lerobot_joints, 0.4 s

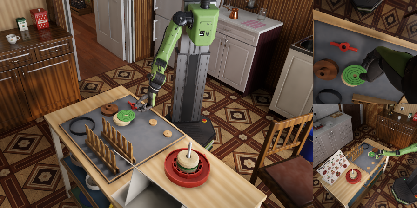R joints 30 26 79 -99 -116, 544 -474 90, 24 -85 -47, -11 46 -88, 22, tips 15 28 124, 24 65 126, 6 65 125, -10 40 66. Torso joints 730. Base. Camera 1865 -542 1093, -80 11 -59, 11 99 3
{"j1.pos": 30.3, "j2.pos": 25.6, "j3.pos": 78.7, "j4.pos": -99.2, "j5.pos": -115.9, "grip.pos": 23, "thumb_x.pos": 15.2, "thumb_y.pos": 28.3, "thumb_z.pos": 124.3, "index_x.pos": 23.7, "index_y.pos": 65.3, "index_z.pos": 125.6, "middle_x.pos": 6.5, "middle_y.pos": 65.4, "middle_z.pos": 125.2, "ring_x.pos": -10.0, "ring_y.pos": 40.5, "ring_z.pos": 66.2, "t1.pos": 730.1, "forward.pos": 0.0, "left.pos": 0.0, "turn_left.pos": 0.0}

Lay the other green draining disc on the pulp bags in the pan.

{"j1.pos": 28.4, "j2.pos": 24.8, "j3.pos": 75.6, "j4.pos": -94.2, "j5.pos": -117.4, "grip.pos": 23, "thumb_x.pos": 15.3, "thumb_y.pos": 28.0, "thumb_z.pos": 124.3, "index_x.pos": 24.2, "index_y.pos": 65.2, "index_z.pos": 125.8, "middle_x.pos": 6.4, "middle_y.pos": 65.6, "middle_z.pos": 125.2, "ring_x.pos": -10.0, "ring_y.pos": 40.5, "ring_z.pos": 66.3, "t1.pos": 730.1, "forward.pos": 0.0, "left.pos": 0.0, "turn_left.pos": 0.0}
